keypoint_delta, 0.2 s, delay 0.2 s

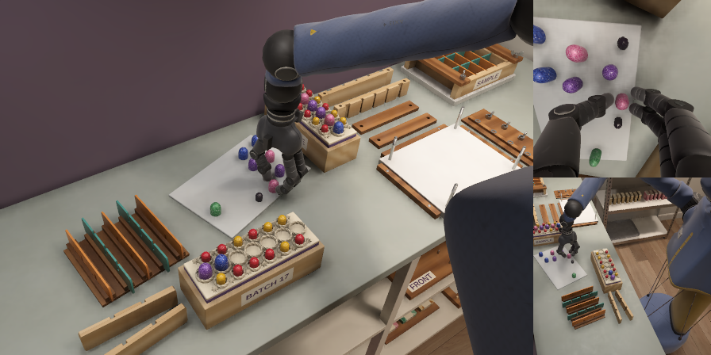R 58 826 856, 0 100 0, 78 0 -63, 26, tips 0 -25 177, 15 23 178, -15 23 178. Camera 866, 3 69 72, 100 -4 0

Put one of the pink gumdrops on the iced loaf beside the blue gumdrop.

R500501500507501495494501506t500506500i500492500m500492500
